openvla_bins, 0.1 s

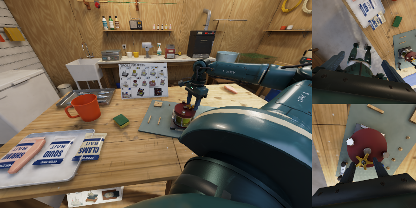R 199 6 574, -1 82 57, -36 -54 76, 52. L -251 -82 84, 0 82 57, 68 -42 60, 110. Base. Head -47 35. Camera 493, 0 -82 -57

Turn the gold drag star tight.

128 128 128 128 161 150 98 128 128 128 128 128 128 255 128 128 128 128 128
